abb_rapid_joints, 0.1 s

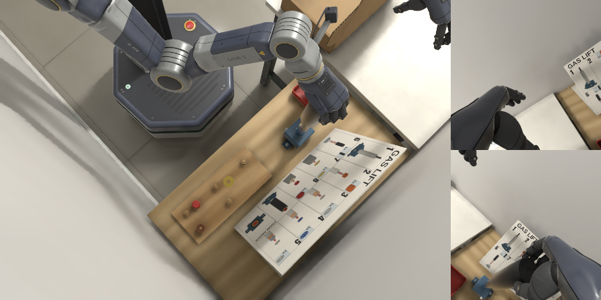R joints -19 48 -16 81 -5 -94 26, 574 23 357, 0 0 -100, 100 8 0, 40, tips 15 21 124, 22 75 125, 4 76 125, -13 68 122, -27 71 109. L joints 3 54 12 81 -2 -98 -14, 619 274 405, 0 0 -100, -100 0 0, 96, tips 15 12 123, 21 -106 124, 4 -106 125, -13 -107 122, -28 -104 102. Torso joints 686. Camera 613 -333 1351, -12 13 -98, 73 68 0
T_ROB_R: MoveAbsJ [-18.6,48.1,-16.0,80.5,-5.0,-94.1,26.3], vmax, fine, tool0;
T_ROB_R: g_MoveTo 39.9;
T_ROB_R: Set_thumb [15.3,20.6,124.1];
T_ROB_R: Set_index [21.6,75.4,125.2];
T_ROB_R: Set_middle [3.9,75.6,125.2];
T_ROB_R: Set_ring [-12.8,68.4,121.6];
T_ROB_R: Set_little [-27.2,71.1,108.9];
T_ROB_L: MoveAbsJ [2.9,53.7,11.8,81.3,-1.7,-98.0,-13.9], vmax, fine, tool0;
T_ROB_L: g_MoveTo 96.0;
T_ROB_L: Set_thumb [15.0,12.0,123.1];
T_ROB_L: Set_index [21.1,-105.6,124.2];
T_ROB_L: Set_middle [4.0,-106.2,125.3];
T_ROB_L: Set_ring [-12.6,-106.9,121.5];
T_ROB_L: Set_little [-28.2,-104.4,102.2];
Set_torso [686.1];

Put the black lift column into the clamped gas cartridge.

T_ROB_R: MoveAbsJ [-18.5,46.2,-16.2,80.4,-5.3,-92.2,26.6], vmax, fine, tool0;
T_ROB_R: g_MoveTo 25.0;
T_ROB_R: Set_thumb [18.1,52.5,113.9];
T_ROB_R: Set_index [20.4,55.9,120.3];
T_ROB_R: Set_middle [4.7,63.0,121.4];
T_ROB_R: Set_ring [-12.8,68.4,121.7];
T_ROB_R: Set_little [-27.0,71.0,108.9];
T_ROB_L: MoveAbsJ [2.9,53.7,11.8,81.4,-1.7,-98.0,-13.9], vmax, fine, tool0;
